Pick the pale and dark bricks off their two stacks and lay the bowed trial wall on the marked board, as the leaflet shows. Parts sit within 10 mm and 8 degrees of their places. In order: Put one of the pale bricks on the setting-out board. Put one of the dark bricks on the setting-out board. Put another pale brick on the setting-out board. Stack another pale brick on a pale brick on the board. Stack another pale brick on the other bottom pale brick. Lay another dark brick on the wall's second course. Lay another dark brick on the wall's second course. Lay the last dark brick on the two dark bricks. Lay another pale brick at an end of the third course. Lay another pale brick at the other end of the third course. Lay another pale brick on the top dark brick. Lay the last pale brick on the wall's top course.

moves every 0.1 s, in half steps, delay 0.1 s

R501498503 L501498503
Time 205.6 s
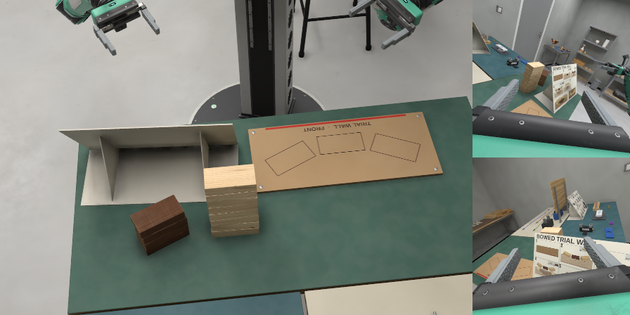C552 R426787561553515417416503447110e360841666 L564790566419510443442480579110e605855658

B503497504
B513491516
B525482531
B536474544
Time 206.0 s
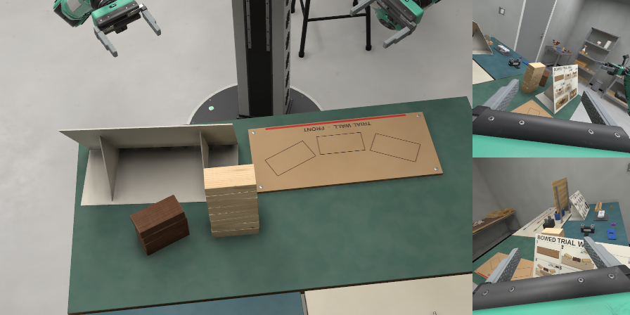C552 R427787555557515419418503443110e356841656 L565790566421509439439480576110e601855658

B544469554
B549467559
B548467559
B544469554
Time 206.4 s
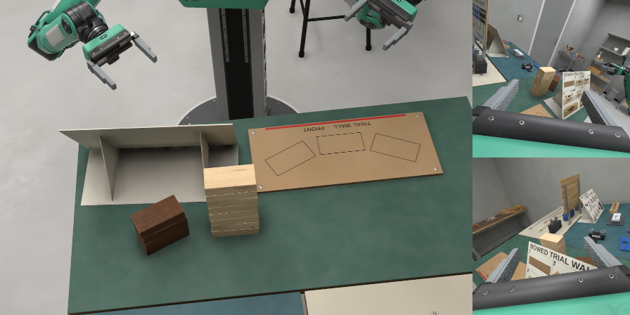C552 R429788525571515431430503429110e343841617 L563790561434510426425480564110e584855660

B537474546
B527481534
B514490518
hold
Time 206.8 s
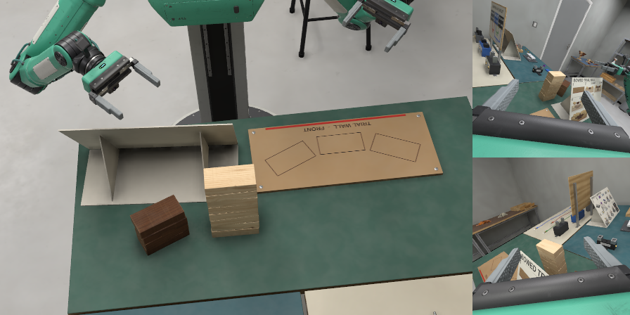C552 R432788512577515437436504423110e338841592 L562790559440510420420480557110e574855660

hold
hold
hold
hold
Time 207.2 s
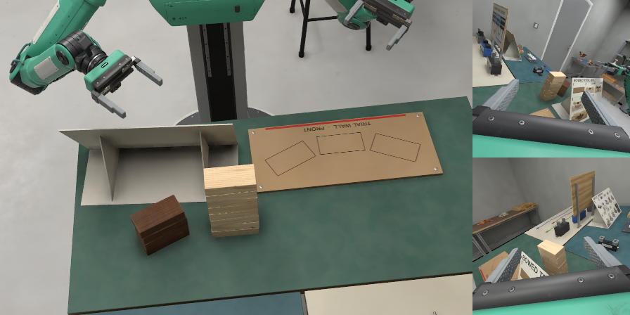C552 R433787513576515437436503423110e339841592 L563790560440510420420480557110e574855660

hold
hold
hold
hold
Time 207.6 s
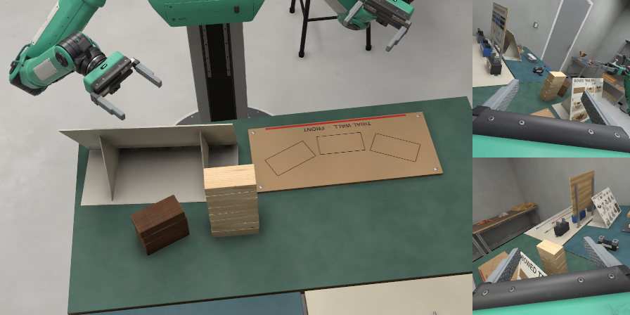C552 R433787513576515437436503423110e338841592 L563790560440510420420480557110e574855660

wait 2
L499498502
L497496498499502502500
L492494494496504502500
L488494489495508504500
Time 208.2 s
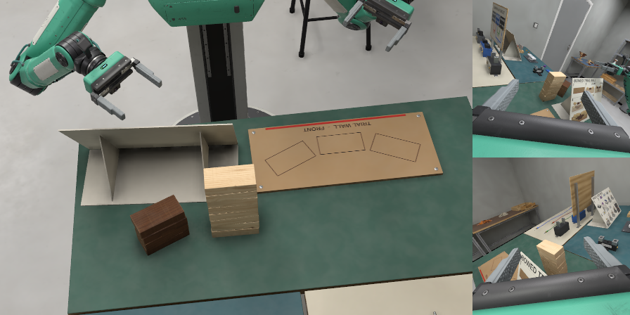C552 R433787513576515437436503423110e338841592 L562789559439508421421480559110e575855659

L484492484495510504500e504508469
L480488479494512506500e505510460
L475486476493514507500e507510457
L470484473491516506500e509508451
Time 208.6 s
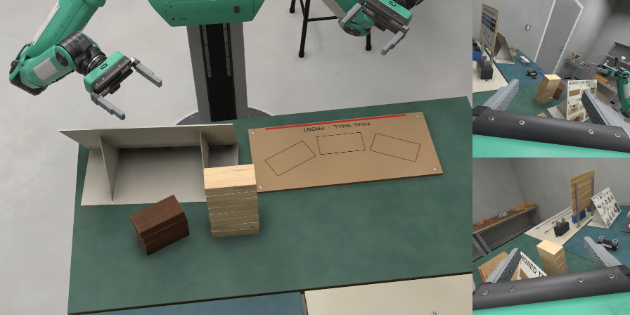C552 R433787513576515437436503423110e338841592 L558787555432502427428480566110e576857651

L465482469491518506500e509508443
L461480469490520508500e509506436
L456476466490522508500e511506430
L450474464488524507500e511502426
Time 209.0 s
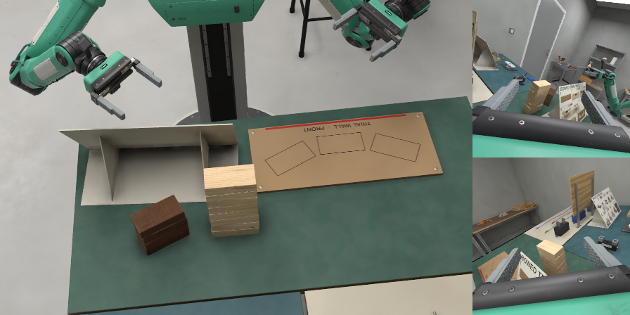C552 R433787513576515437436503423110e338842592 L550783547422494438439481577110e578859638

L444470462489526505500e510498420
L440470464489526505500e511492418
L434468465491528503500
L429466467491530503500
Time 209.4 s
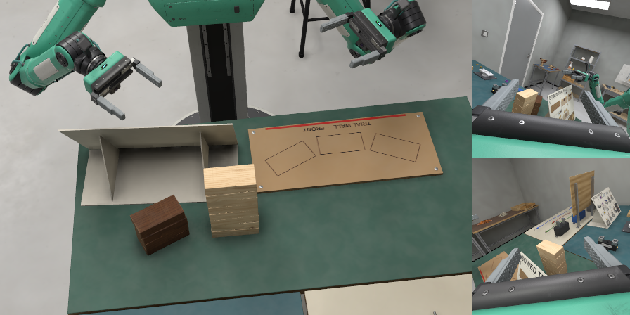C552 R433787513576515437436503423110e338841592 L539778540413487453455485588110e581857621

L423466468490530501500e512478407
L419466470491530499500e514470408
L414468474491528496500e515464406
L412470477493528493500e514458408
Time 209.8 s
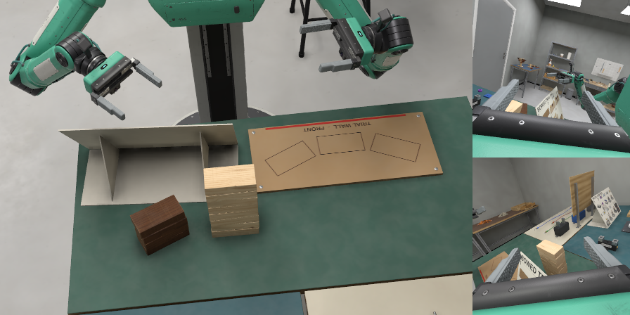C552 R433787513576515437436503423110e338841592 L520770532404485477478492597110e584851601

L411476479494528491500e512450410
L410480483495528489500e513444412
L409486485494524487500e514440415
L414492485496522485500e514432418
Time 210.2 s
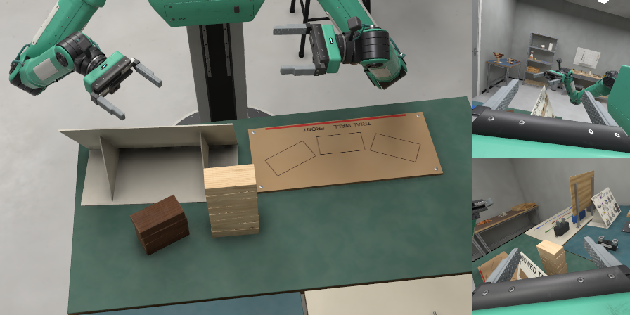C552 R433788513576515437436503423110e338841592 L501766527400492498498497600110e586840582

L418500486498520482500e514428425
L422506487497518479500e514424432
L427512487497514479500e513418437
L435520485498512477500e515418445
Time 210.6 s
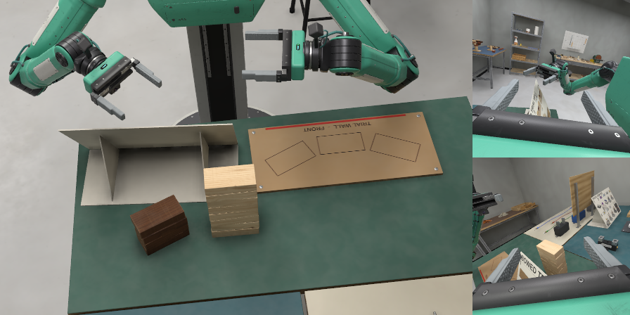C552 R433787513576515437436503423110e338841592 L486767524401505511511498599110e589824567

L446526480497508476500e513416451
L457530478497506476500e513414458
L466536475498504474500e515412464
L477538470498500474500e513414470
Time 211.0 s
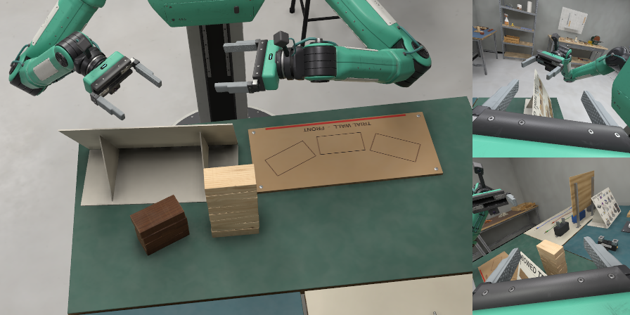C552 R433787513576515437436503423110e338841592 L475774519404521517517497599110e592806558

L486538467498496474500e513416477
L497540464497496476500e511420483
L507538461497494476500e511422488
L515534460497492479500e510426492
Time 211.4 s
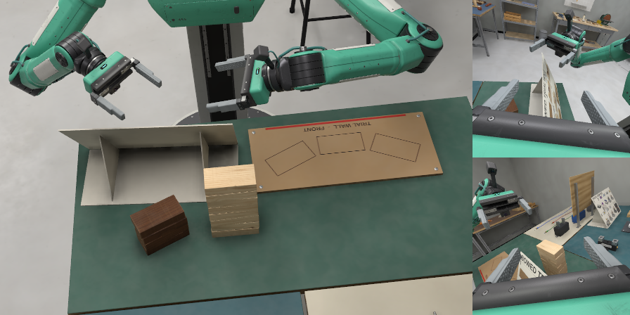C552 R433787513576515437436503423110e338841593 L473782512409538515515495599110e595789554

L522532460497490479500e511432498
L529528460496490481500e511436502
Re501500498 L535524458496490481500e508436503
Re503504492 L537522462497490483500e507442504
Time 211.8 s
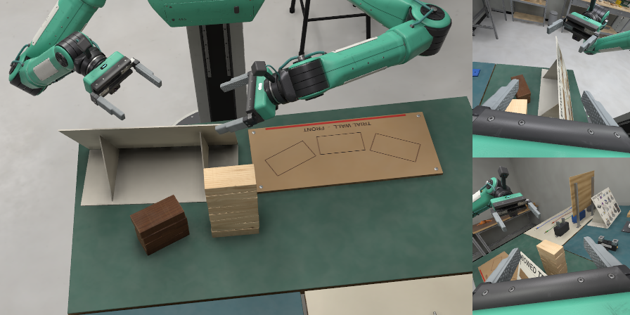C552 R433787513576515437436503423110e338841593 L478789502415552509507496600110e597775555

L539520463496490485500e507448507
L539512466494490487500e504456505
L540510469496490488500e506458509
L537508474498490489500e504464508
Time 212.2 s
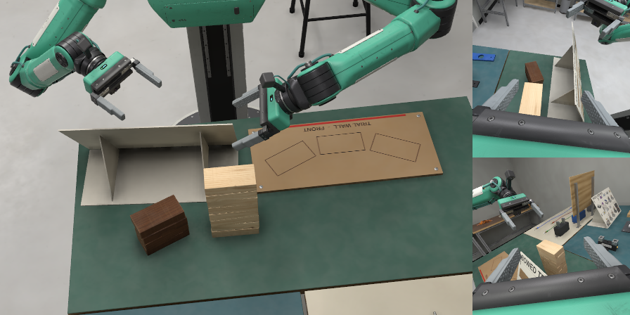C552 R433787513576515437436503423110e338841593 L486793494420560501500498600110e599764557

L532508478497492491500e503472507
L527504482498494492500e499480502
L524502485497494493500e499482502
L518500491498496496500e501486503
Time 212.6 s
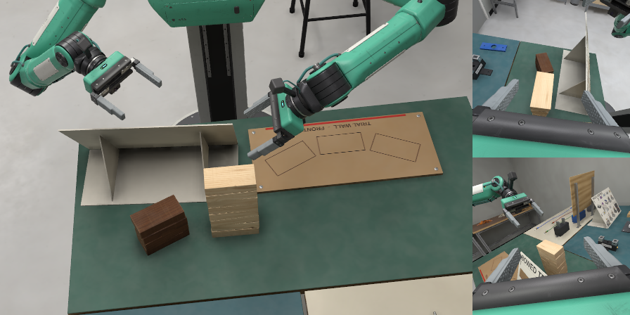C552 R433787513576515437436503423110e339841592 L493795489425566496494499600110e600759558

L512500496499498497500
hold
hold
hold
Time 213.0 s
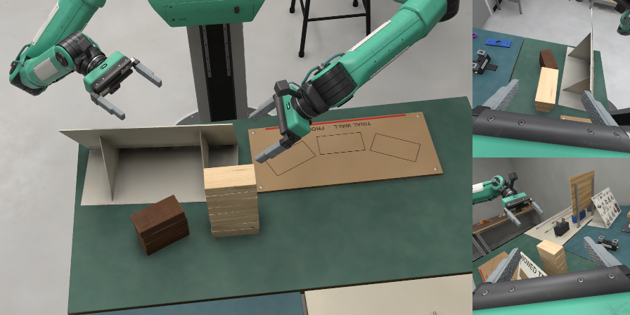C552 R433787513576515437436503423110e339841593 L495795488426567495493500600110e600758559

hold
hold
L499496504
hold
L499498504
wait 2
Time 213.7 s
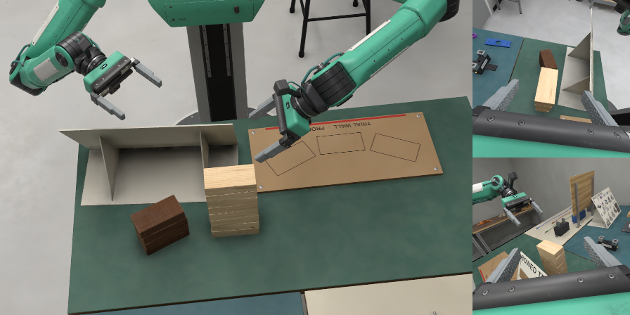C552 R433787513576515437436503423110e339841593 L495795488426567495493500600110e600758559

L490522501500500500495
L479550498500500500490
L471570497
L468578498500500500495
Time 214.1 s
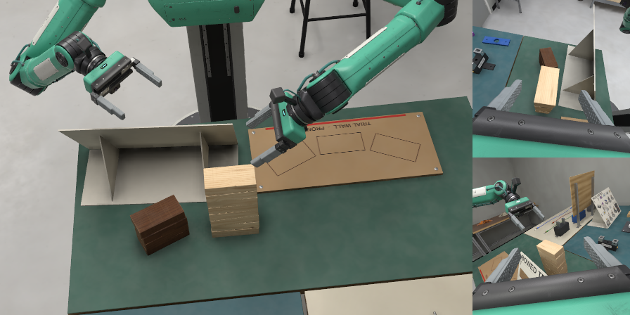C552 R433787513576515437436503423110e339841593 L491804488426567495493499600100e598762556

L465582498e475534473
L465582498497500501495e473530475
L465572498
L465560498500500500492
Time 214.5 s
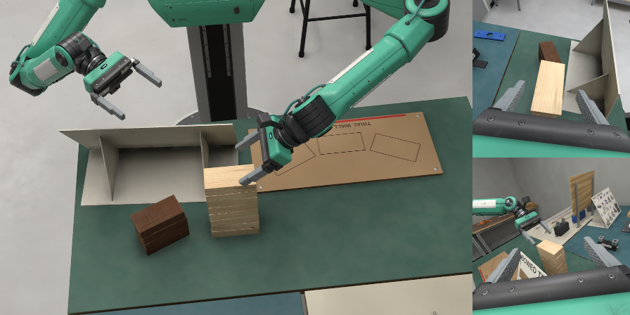C552 R433788513576515437436503423110e339842592 L484822487425566495493500600090e593769551

L469542499
L474530502500500500492
L484516502
L492508502
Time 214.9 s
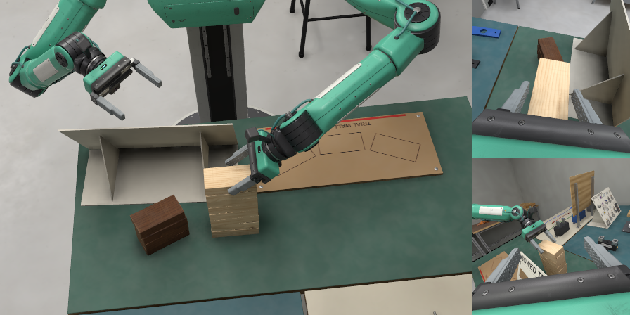C552 R433787513576515437436503423110e338842592 L478829487425566495493500600074e589772548

hold
hold
L501498503498500499474
hold
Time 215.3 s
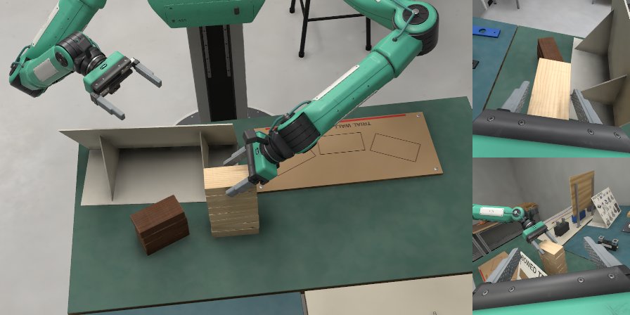C552 R433787513576515437436503423110e338842592 L478829487425566495493500600060e589772547

hold
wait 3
L507482500
L517468499500498500500
L534458496500490500500
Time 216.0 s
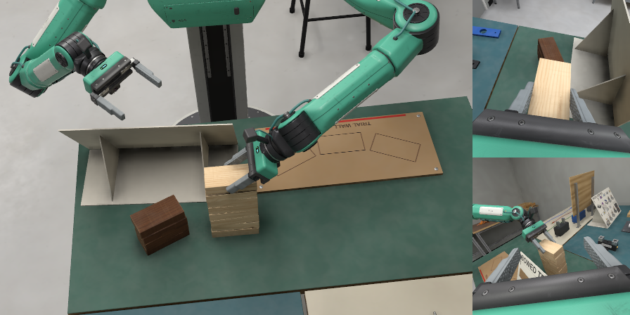C552 R433788513576515437436503423110e338842592 L480825486426567494492500600060e590771548

L548458496500482500500
L561462495499472502500
L565468496501464503500
L566474498500462500500e539454543
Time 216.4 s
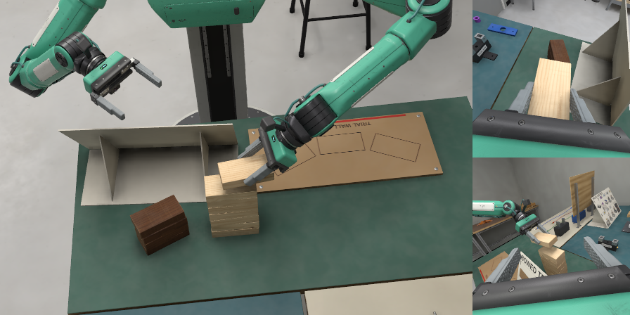C552 R433787513576515437436503423110e338842592 L493819485428566478470500595060e599764557

L567476501500462500500e537444546
L567482504500462500500e532448546
L569488508500462500500
L570490511500462500500
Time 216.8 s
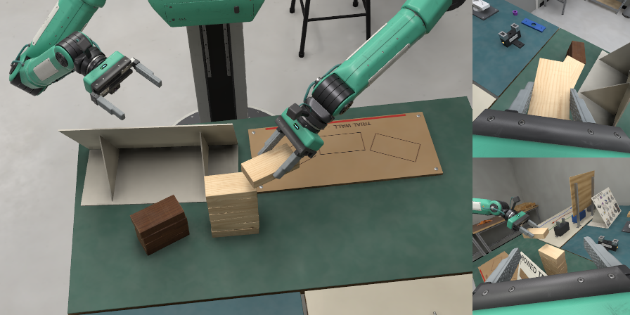C552 R433787513576515437436503423110e338841593 L505816485436566461448500585060e607753567

L569492512503462499500e532478550
L569496515503462499500e535514548
L569500515500462500500e539530550
L572504519500460500500
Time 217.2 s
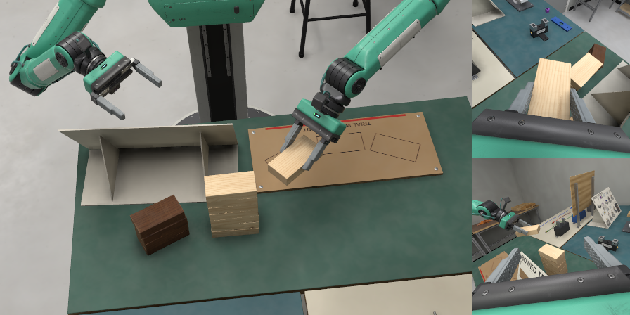C552 R433787513576515437436503423110e339842592 L522815488452567443424500565060e614753579

L569506522500460500500
L565506525500462500500
L566510527500462500500
L566512527500460500500e521522541
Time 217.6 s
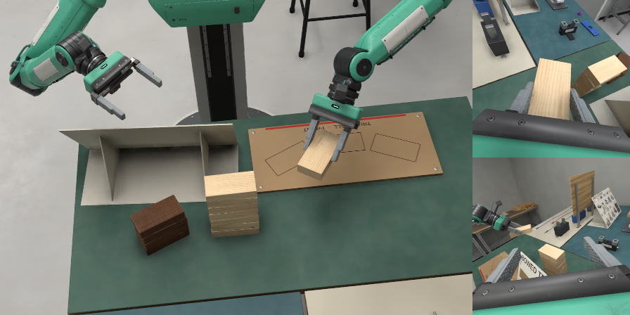C552 R433787513576515437436503423110e339842592 L536817493470566432408500540060e621759590

L566516530501460498500
L563516532501462498500
L561520534500462500500
L559520535500462500500
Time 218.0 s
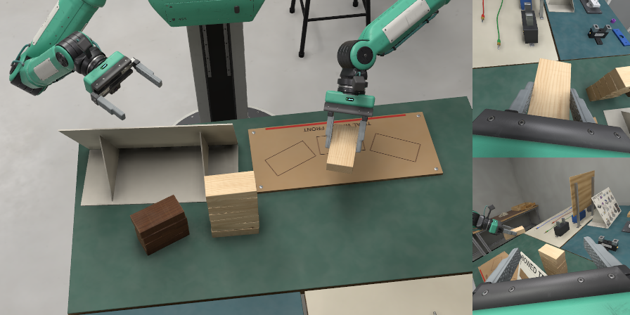C552 R433787513576515437436503423110e339841593 L550821500490567426401500513060e624764598

L558522539500460500500
L557524541500460500500
L554528541500460500500
L553528540501462498500e504508512
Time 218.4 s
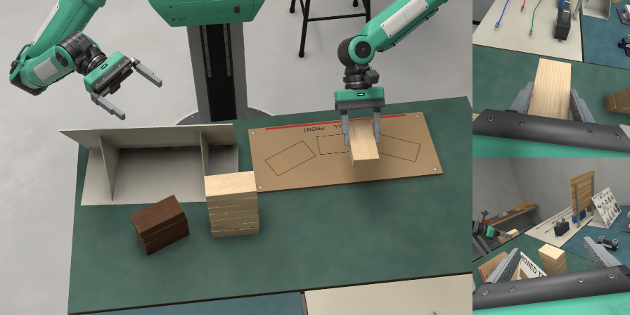C552 R433787513576515437436503423110e339841592 L560826507509566426401499488060e626768604

L553530543501462498500e502504508
L551530546501462498500
L548532547500460500500
L545534547500460500500
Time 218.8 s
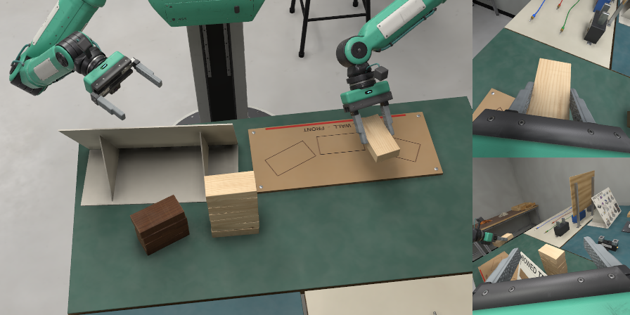C552 R433787513576515437436503423110e339841593 L572833516530567432408500460060e627770607

L543534548501462498500
L540536548501462498500
L537538549500460500500
L537540549500460500500
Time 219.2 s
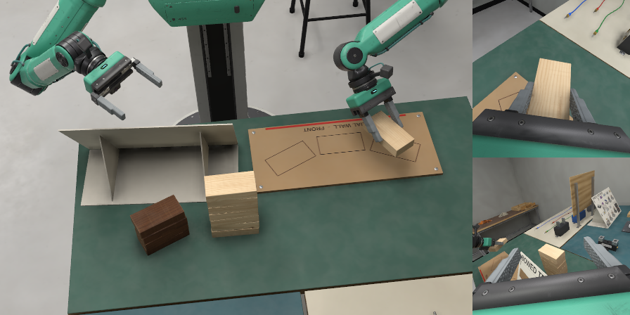C552 R433787513576515437436503423110e339841592 L580841526548567443423500436060e627772606

L534542549500462500500
L530544552501462498500e495508475
L526546551501462498500e492508468
L524548547500464500500e491510470
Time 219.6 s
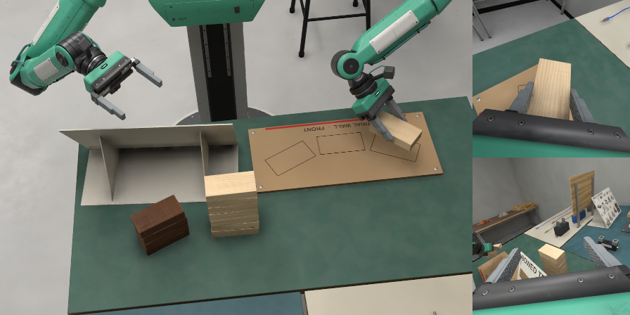C552 R433787513576515437436503423110e339842592 L587851536562566458444500417060e626775602

L520548542500466500500e490518472
L512542532500474500500e488518471
L505532521502482501500
L502516511502490501500
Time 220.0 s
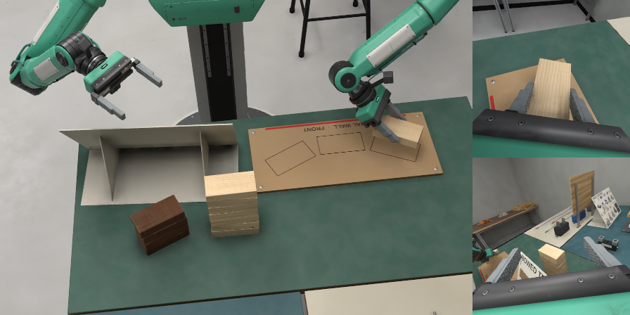C552 R433787513576515437436503423110e339841592 L590860543569567472462500408060e624778597

hold
hold
hold
hold
L498498499
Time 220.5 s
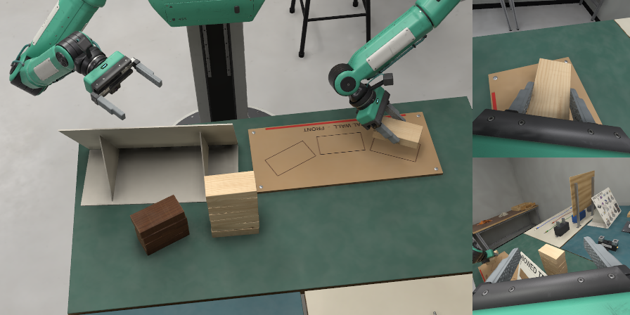C552 R433787513576515437436503423110e339841592 L591861543569567473463500407060e624778597

hold
hold
hold
L499506502498500499500
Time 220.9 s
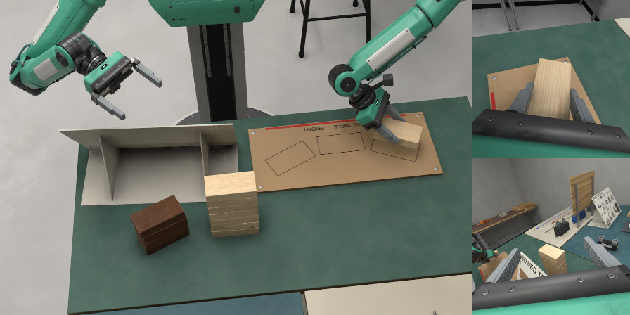C552 R433787513576515437436503423110e339841592 L590861543569567473463500407060e624778596

L499518502498498499500
L501526503498498499500
L502532501
L502536501498500499500
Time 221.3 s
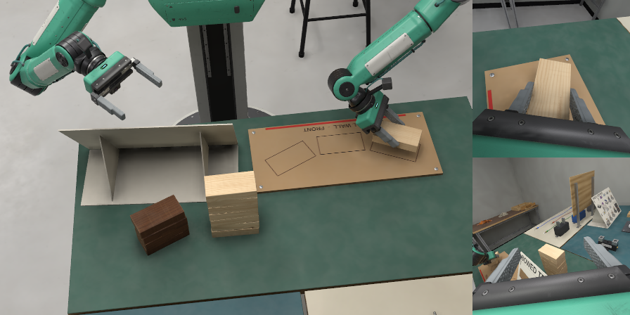C552 R433787513576515437436503423110e339841592 L591866543570566473464500407060e623780594

L501536503
L499528502
L499518502
L499510502
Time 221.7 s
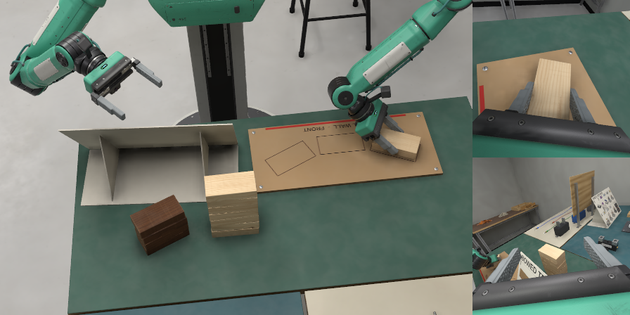C552 R433787513576515437436503423110e339841592 L591873543570566473464499407060e621783591

L499504502500500500520
hold
hold
hold
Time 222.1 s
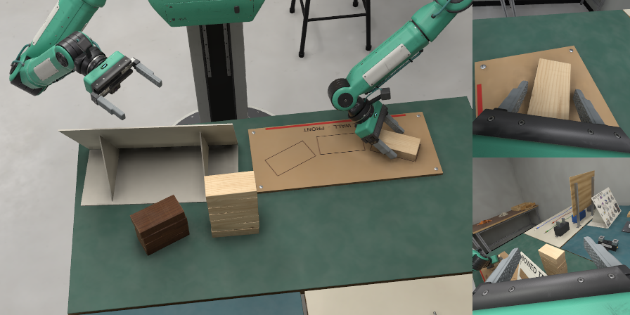C552 R433787513576515437436503423110e339841592 L591874543570566473464500407080e621784591

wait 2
L492482502500500500510e499492494
L484466499e498486492
L471450486500504500500
L461442472502510501500
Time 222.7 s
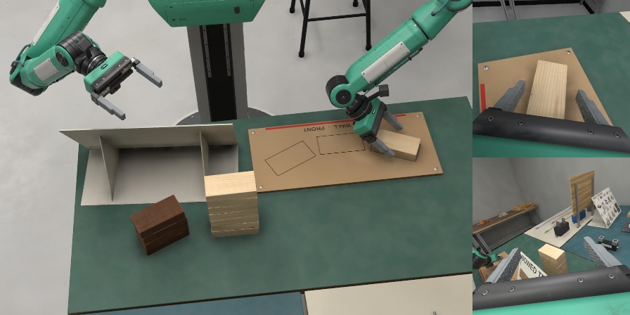C552 R433787513576515437436503423110e339842592 L588868542570566472463500407090e621781589

L452440453502518504500
L447444443503526507500
L442448435503532507500e489474473
L439452433504536508500e487472472
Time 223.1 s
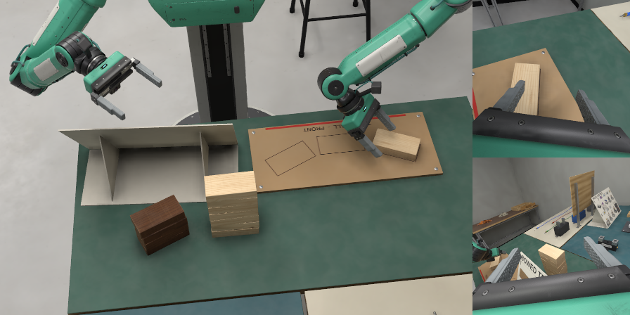C552 R433787513576515437436503423110e339842592 L577856530561569462447500415090e619777585

L434452429506538506500e485474468
L432456433506538506500e486472467
L428458435506538506500
L425458435506538506500
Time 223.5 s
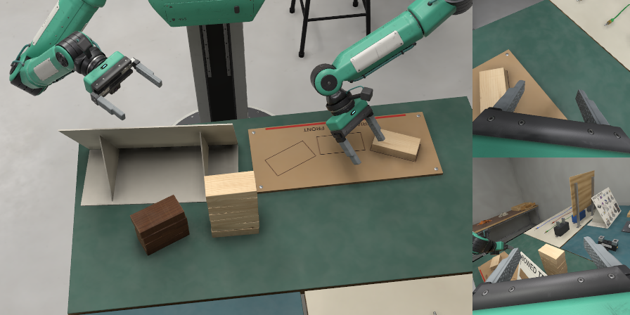C552 R433787513576515437436503423110e339842592 L563847515546574450426501433090e616771578

L421458438507538507500
L419462441507538507500e473472461
L417462444507538504500e467472456
Re499500497 L413462447507538504500e465472455
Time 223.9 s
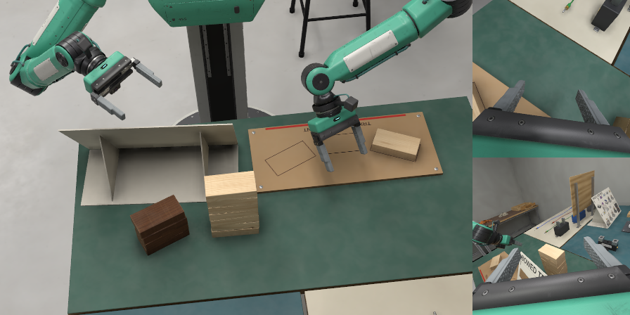C552 R433787513576515437436503423110e339842592 L546839502528578444410501456090e610766570

L411464450508538503500e467476456
Re501496503 L409462453508538503500e459474453
L407468459509538504500e452478453
L404468460508538503500e449478454
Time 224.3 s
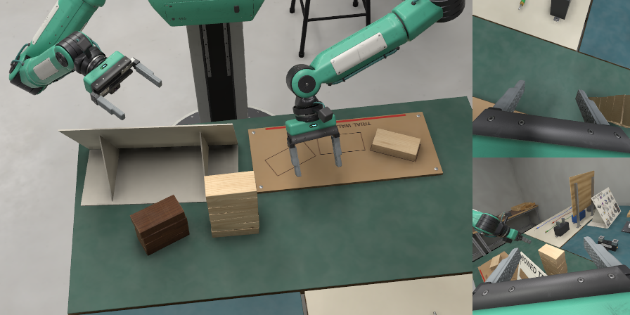C552 R433788513576515437436503423110e338842592 L524831490509583445401501486090e602760560

L400466462508538503500e447478453
L399468468509538501500e443480452
L397472474507538500500e440486453
L396474476507538500500e435488454
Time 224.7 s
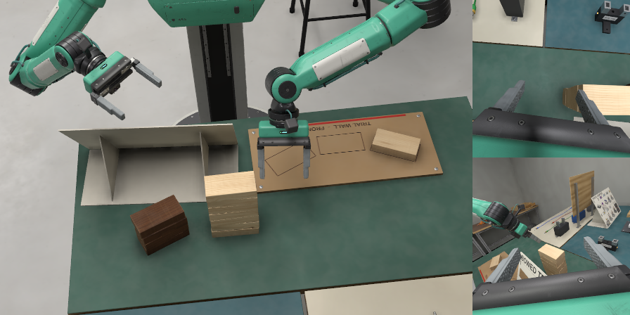C552 R433788513576515437436503423110e338841592 L505826484495586449401501510090e590756550

L394476479508536498500e432490454
L393478484508536498500e426492455
L390484491508536498500e422496458
L390486496507536497500e420500461
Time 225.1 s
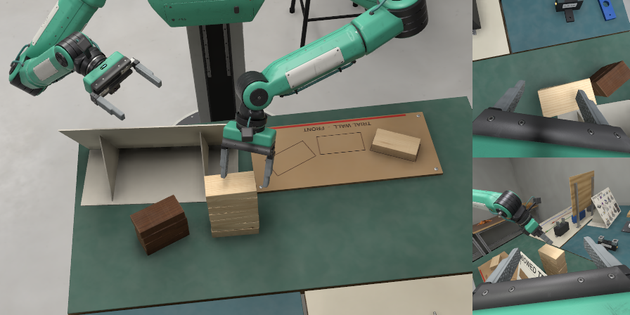C552 R433788513576515437436503423110e338841593 L479822479483590459408501540090e574753540

L391494501507536497500e415506462
L390500506507536497500
L393510513507536497500
L395524516506536494500
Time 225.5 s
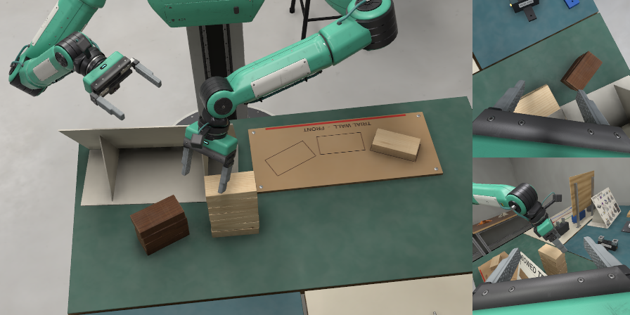C552 R433787513576515437436503423110e338841592 L456823480476592470422500563090e556755533

L408544518506534494500
L422562520505534496500
L446570517503534495500
L469566510503532495500
